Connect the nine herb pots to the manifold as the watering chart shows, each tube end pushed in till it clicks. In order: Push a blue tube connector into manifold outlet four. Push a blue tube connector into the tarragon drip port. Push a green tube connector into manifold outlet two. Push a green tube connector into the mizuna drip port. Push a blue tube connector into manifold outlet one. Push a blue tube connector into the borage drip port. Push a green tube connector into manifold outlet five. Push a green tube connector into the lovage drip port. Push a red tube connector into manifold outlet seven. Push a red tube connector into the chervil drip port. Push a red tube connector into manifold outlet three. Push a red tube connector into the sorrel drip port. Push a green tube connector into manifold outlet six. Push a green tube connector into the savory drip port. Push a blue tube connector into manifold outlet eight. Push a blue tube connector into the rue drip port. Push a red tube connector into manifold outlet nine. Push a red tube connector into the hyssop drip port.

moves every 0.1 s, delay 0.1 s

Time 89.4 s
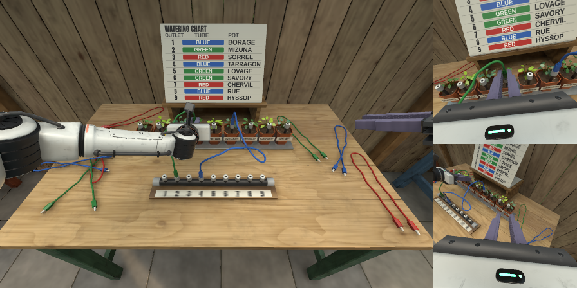C545 R591573346455556570584500554024e635528226 L477608394500541591600501500013e416549302 E500545

L499510500
L499509501499500500500
L499511501500500500500
L499511500
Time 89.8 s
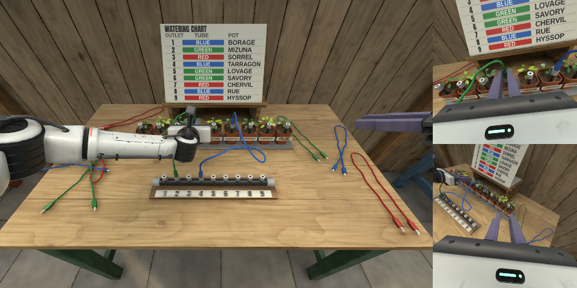C545 R591572346455556570584500554024e635528226 L477609395499538593600501501013e417551302 E500545

L499512500
L499512500498500500500
L498513500499500500500
L500502501499500500500
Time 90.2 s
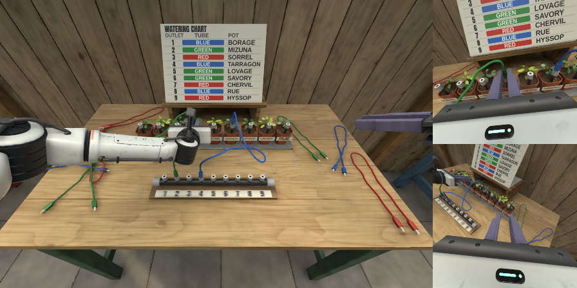C545 R591573346455556570584500554024e635528226 L477609395499536593600500501013e417552302 E500545

hold
L500502501499500500500
hold
hold
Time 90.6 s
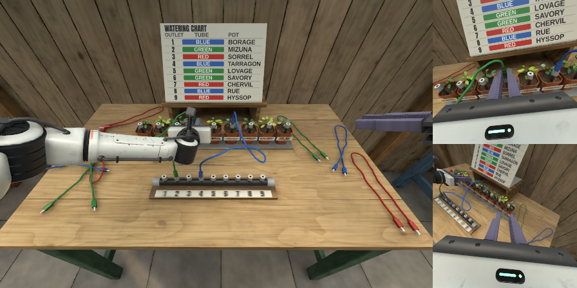C545 R591573346455556570584500554024e635528226 L477609394499537593600501501013e417551302 E500545

L500502501500500500514
L500502501500500500511
hold
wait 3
L500499500
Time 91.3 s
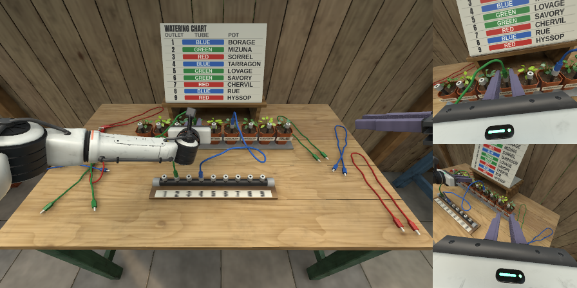C545 R591573346455556570584500554024e635528226 L477609394499537593600501501024e417551302 E500545

L500497495
L499495489
L500492483
L500488480e491491499
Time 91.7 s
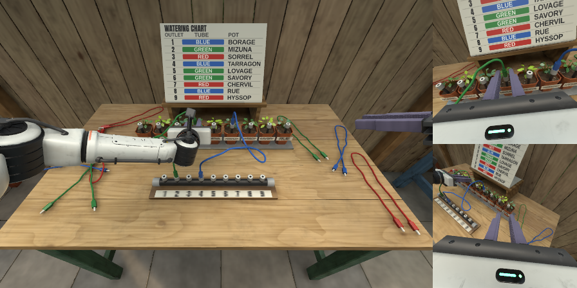C545 R591573346455556570584500554024e635528226 L477608391499537593600501501024e414551301 E500545

L500480482e490486499
L500471485e490483499
L500462489e490479499
L499456493499500501500e491474499
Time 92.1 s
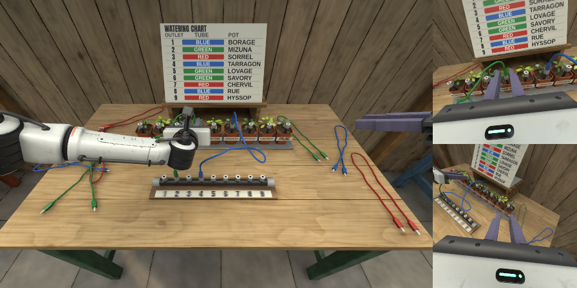C545 R591573346455556570584500554024e635528226 L477598383499537593600500501024e410543301 E500545

L488466493496502509500e487471497
L475483491492504518500e483470493
L462497491488506523500e479471489
L455505492486507526500e479473487
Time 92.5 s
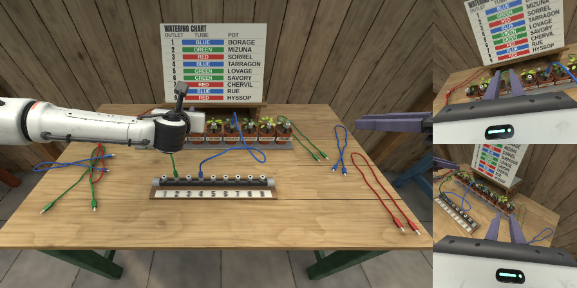C545 R591573346455556570584500554024e635528226 L467586379495547588597523494024e403531298 E500545

L451510492486508526500e479477485
L449512492486509525500e480479484
L448514491485510524500
L447515491485510523500
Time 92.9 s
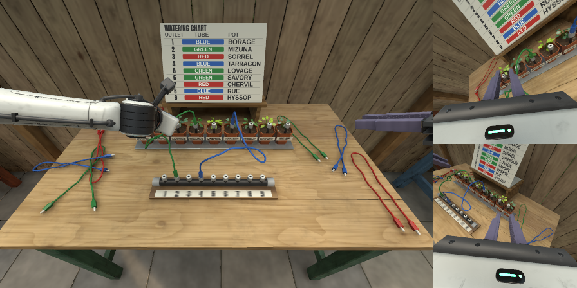C545 R591573346455556570584500554024e635528226 L445591375486561578580554472024e393521290 E500545

L447517492485510522500
L447517493484511521500e482501485
L447517493484511520500e481508485
L447519492484511520500e483509486
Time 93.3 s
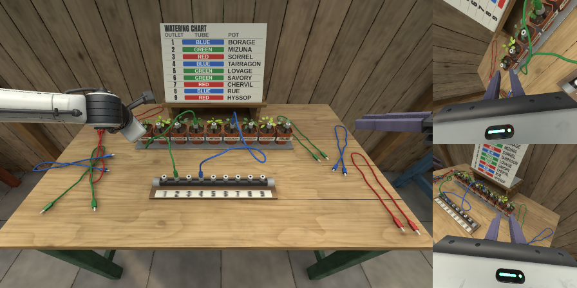C545 R591573346455556570584500554024e635528226 L424597372478571567557565450024e384521283 E500545

L447519492484512519500e485512487
L448518492483513518500e488510489
L448519493482514518500e490511491
L448520493482514517500
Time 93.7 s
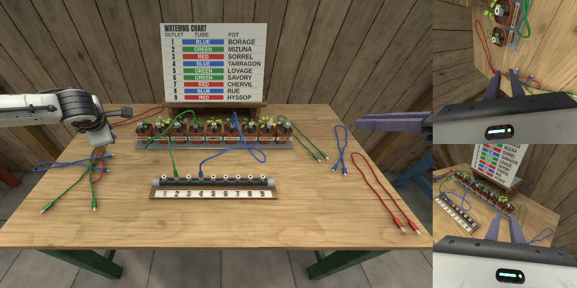C545 R591573346455556570584500554024e635528226 L401605369468578553527561426024e378526278 E500545

L449521493482514516500e497508498
L450521493481514516538e499510500
L451522493480515516500e502512504
L453522494479516515500e505512507
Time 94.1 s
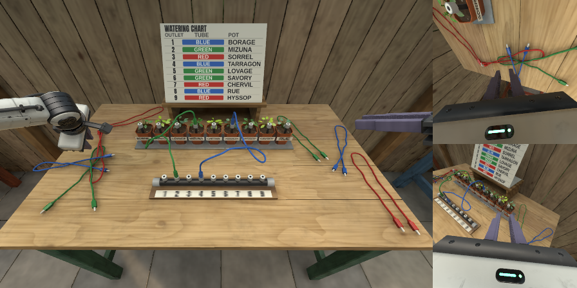C545 R591573346455556570584500554024e635528226 L378615366458583538496540408024e378530278 E500545

L457523494479516513500e507515510
L462523494479515512500
L472520495484511509500
L483517498490507506500
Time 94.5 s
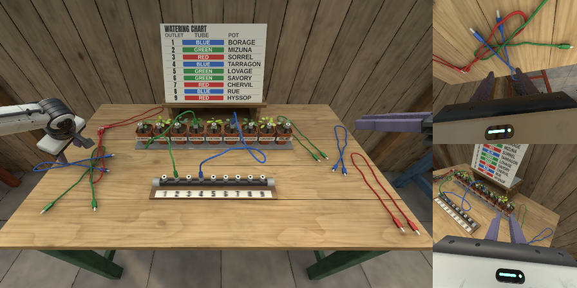C545 R591573346455556570584500554024e635528226 L360625363450584522470506405062e382537283 E500545

L491512499
L496507500499501501500
hold
hold
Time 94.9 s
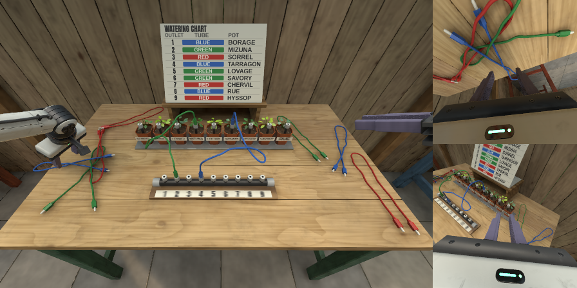C545 R591573346455556570584500554024e635528226 L357630363447583518466499406062e384539284 E500545

hold
L494504502500499500464
L487510504500497500500
L486514504500497500500
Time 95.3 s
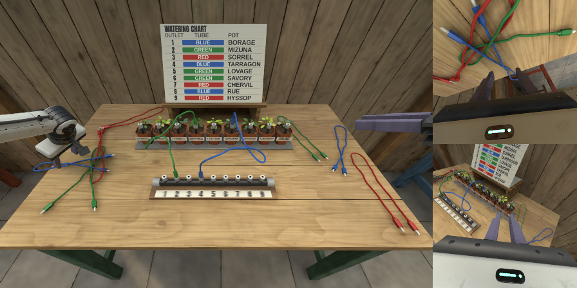C545 R591573346455556570584500554024e635528226 L353633364447583517469499405043e385541286 E500545

L488516504501497500500
L491516503
L494516502
L497513501
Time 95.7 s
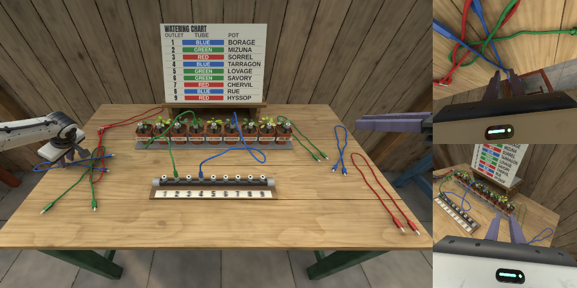C545 R591573346455556570584500554024e635528226 L350639365447583516470500404026e389547288 E500545

L499510501
hold
L500502500500500500500
hold
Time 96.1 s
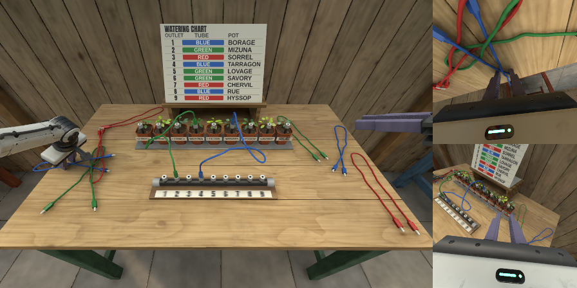C545 R591573346455556570584500554024e635528226 L349641365446583517470500404026e390549289 E500545

L500502500500500500474
hold
hold
hold
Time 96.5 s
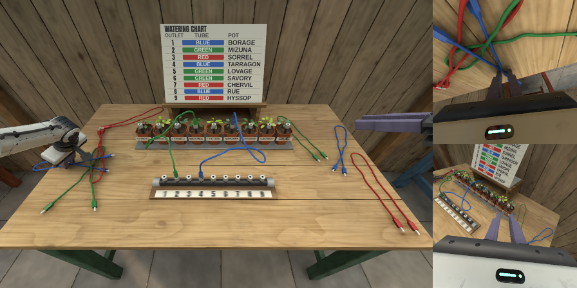C545 R591573346455556570584500554024e635528226 L350641365446583517470500404005e390549289 E500545

hold
hold
hold
hold
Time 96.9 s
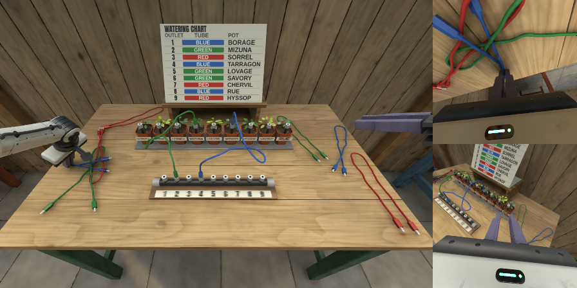C545 R591573346455556570584500554024e635528226 L350641365446583517470500404005e390549289 E500545

hold
hold
L497500499
L495497499500500501500
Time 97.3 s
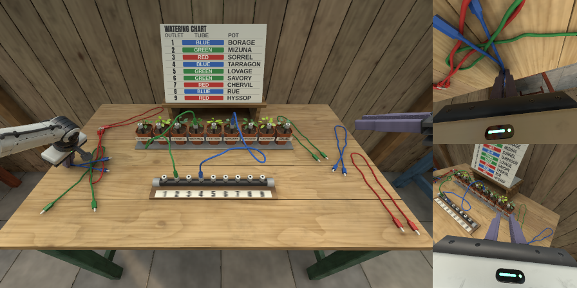C545 R591573346455556570584500554024e635528226 L349641365447583517470500405005e390549288 E500545

L491490499500500503500
L489483500501500505500
L486476499503501509500
L483471498505502514500
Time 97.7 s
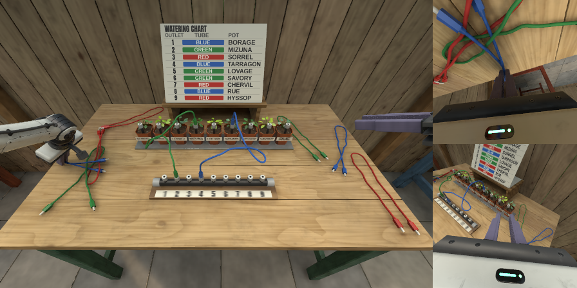C545 R591573346455556570584500554024e635528226 L345634365440578519470500405005e387545287 E500545

L482468497506503517500e485489488
L483466496506503517500e484495486
L487464496505503516500e486493486
L492463496505503514500e488491488
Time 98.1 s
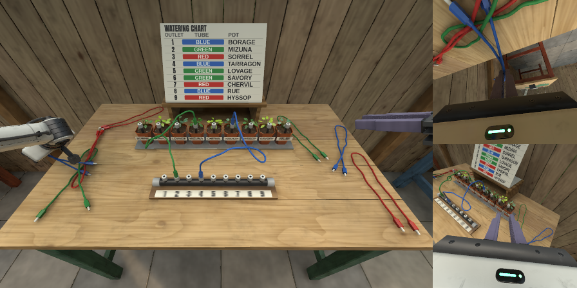C545 R591573346455556570584500554024e635528226 L338617363423556529465500406005e380541281 E500545

L495464495504503512500e487493485
L498464494504503510500e487494485
L501465493503503508500e488492486
L505466493502502506500
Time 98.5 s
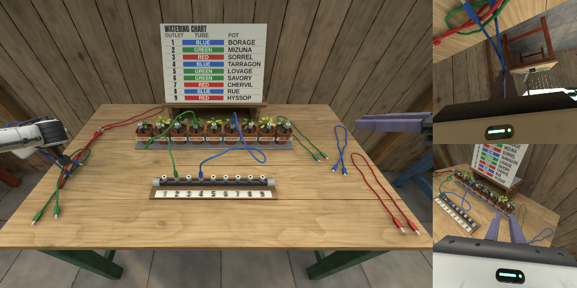C545 R591573346455556570584500554024e635528226 L337603361418544535461500408005e375537274 E500545

L509468491502502504500
L512470489501503503500
L515473487500503501500
L518475487499502499500
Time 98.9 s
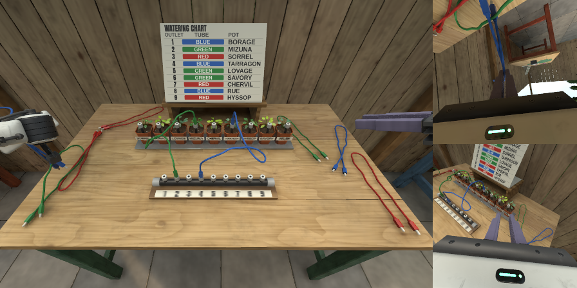C545 R591573346455556570584500554024e635528226 L342590356418540540456500410005e370533266 E500545

L519478488499502498500
L518481488499502498500
L514485490499502498500
L510489494499501499500
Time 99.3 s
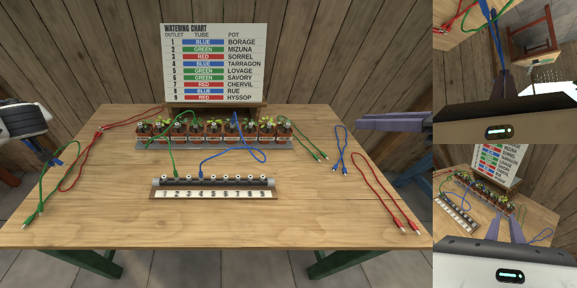C545 R591573346455556570584500554024e635528226 L350581351420543542453500412005e367531260 E500545

L506494497
L503497499
hold
hold
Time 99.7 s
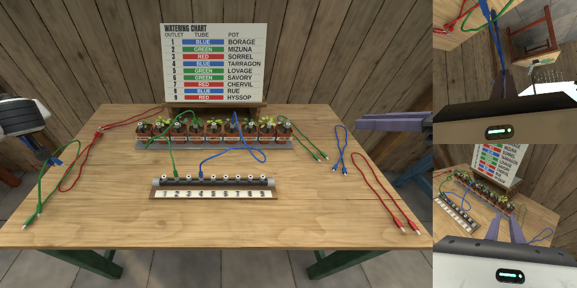C545 R591573346455556570584500554024e635528226 L352579350420544542453500412005e367530260 E500545

L501500500
hold
hold
hold
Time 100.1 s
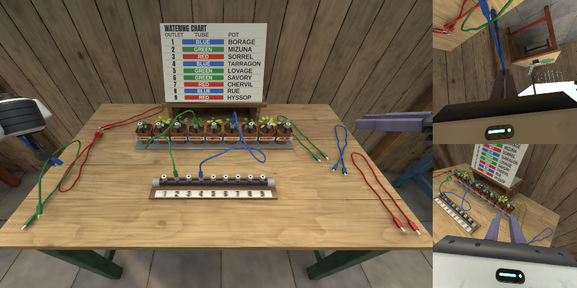C545 R591573346455556570584500554024e635528226 L352579350420543542453500412005e367530260 E500545

hold
hold
hold
hold
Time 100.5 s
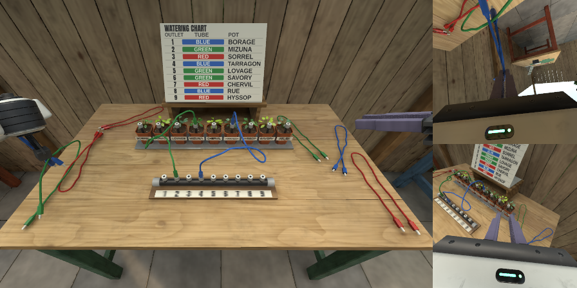C545 R591573346455556570584500554024e635528226 L352579350420544542453500412005e367530260 E500545

hold
hold
hold
hold
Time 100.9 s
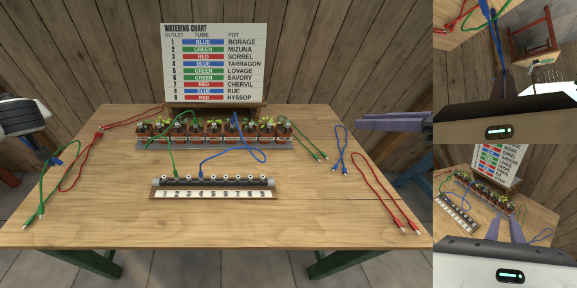C545 R591573346455556570584500554024e635528226 L352579350420544542453500412005e367530260 E500545

hold
hold
hold
hold
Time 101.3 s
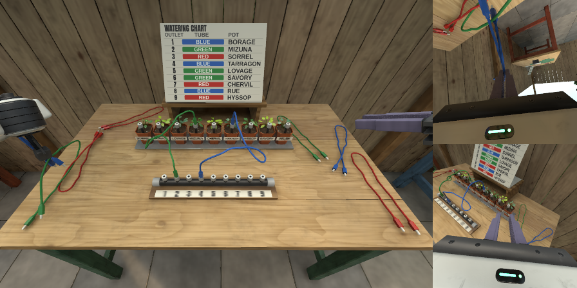C545 R591573346455556570584500554024e635528226 L352579350420544542453500412005e367530260 E500545

hold
L501502500
L504504500500500499500
L508509500
L511514500499500499500
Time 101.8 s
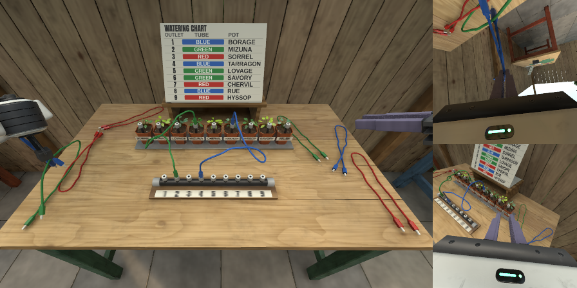C545 R591573346455556570584500554024e635528226 L353581350421544542453500412005e367531261 E500545

L514518499499500499500e505499510
L516521499499500498500
L515523500498500497500
L513526499498500497500
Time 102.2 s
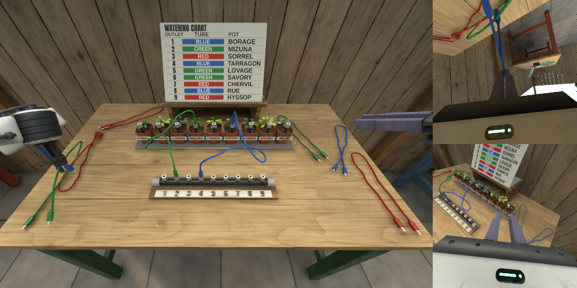C545 R591572346455556570584500554024e635528226 L360590350422547541453500412005e370531267 E500545

L510527499499500497500
L508527499498501497500
L508527499498501497500
L509527499498500496500
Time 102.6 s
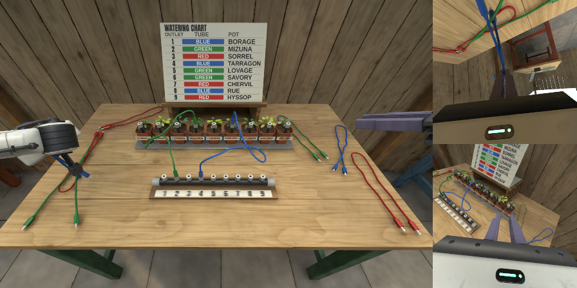C545 R591572346455556570584500554024e635528226 L364602349424551540453500412005e372535270 E500545

L509527498498500496500
L510526498498500496500
L511525498498500497500
L510522498499500497500e506505508
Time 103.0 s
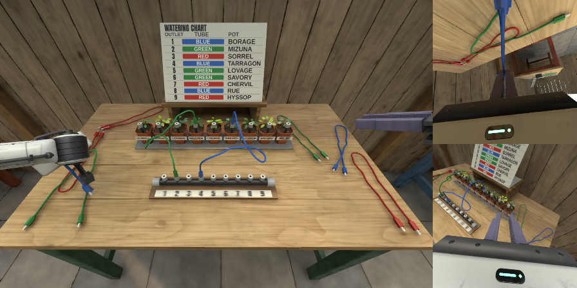C545 R591572346455556570584500554024e635528226 L368612349427556539453499412005e375539274 E500545

L509518499499500497500
L506512499
L504507499
L502503500
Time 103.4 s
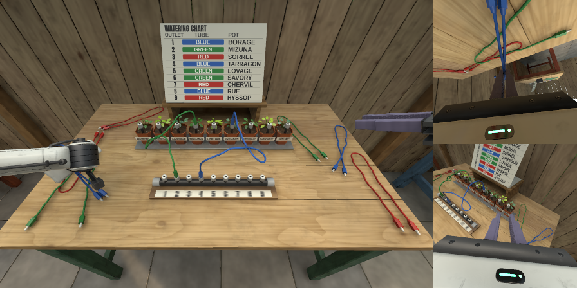C545 R591573346455556570584500554024e635528226 L371620348428558538453500412005e376541276 E500545

hold
hold
L501496499499500499500
L503490498
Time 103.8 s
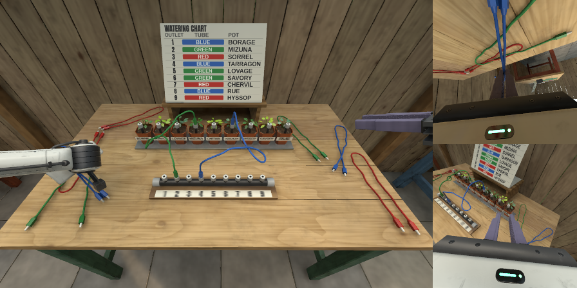C545 R591573346455556570584500554024e635528226 L372620348429559538453499412005e376540276 E500545

L506480496499499498500
L510471495499498497500
L519467491498497496500
L528468486497496495500
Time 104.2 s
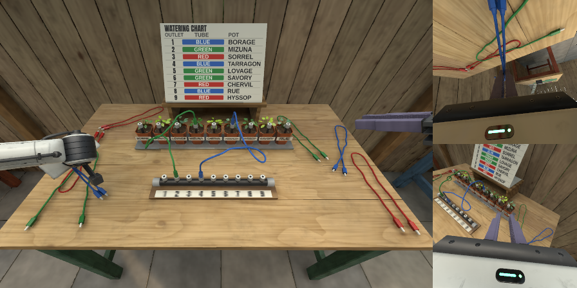C545 R591573346455556570584500554024e635528226 L375610346430562536455500411005e374536274 E500545

L536474483496495494500e505486507
L541480481496495493500e511488513
L544485480497495493500
L546489479497495493500
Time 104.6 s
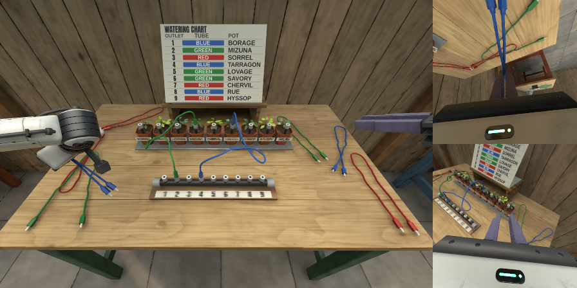C545 R591573346455556570584500554024e635528226 L391600339435570528460500408005e378531278 E500545

L547491479496495493500e518489519
L548494480496495493500e523478521
L549496480497495492500e526474520
L549498481497495492500e528477519
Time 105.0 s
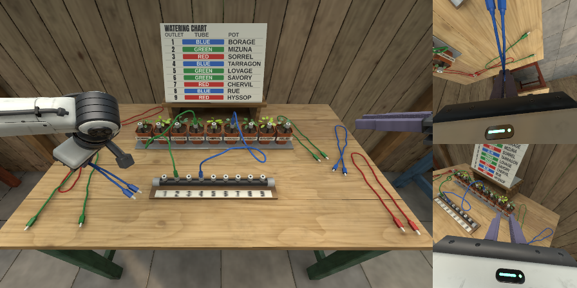C545 R591573346455556570584500554024e635528226 L415596328442579520467500405005e387523286 E500545

L548500482497495492500e531479518
L549503483497495492500e530486517
L549508484498495492500e528498517
L547514486498495492500e527507517
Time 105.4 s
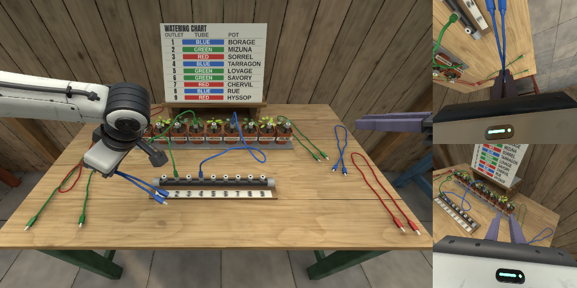C545 R591573346455556570584500554024e635528226 L436597321450586513474500403005e400518294 E500545

L540524487498495493500
L530534488498495494500
L512542492499496497500
L494545496500497499500
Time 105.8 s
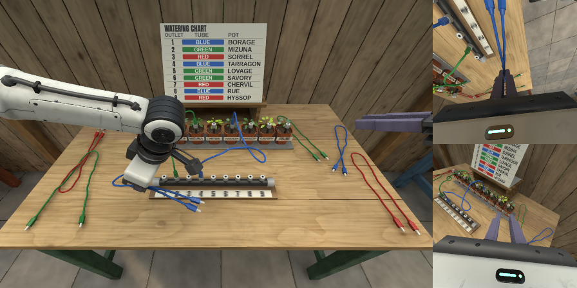C545 R591573346455556570584500554024e635528226 L449608316456589508481499402005e408526300 E500545

L483545497501498500500
L477543497501498501500
L474540498501498502500
L474536499
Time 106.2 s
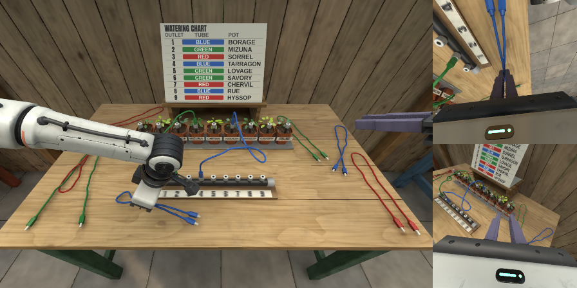C545 R591573346455556570584500554024e635528226 L441628315454589506485499401005e404537299 E500545

L479528499501500502500
L486519499
L492511500500500501500
L496505500
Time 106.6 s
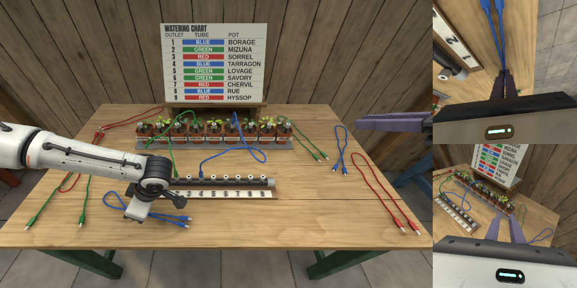C545 R591573346455556570584500554024e635528226 L432639315452588507486500401005e402542297 E500545

hold
L500500500
L500500500
hold
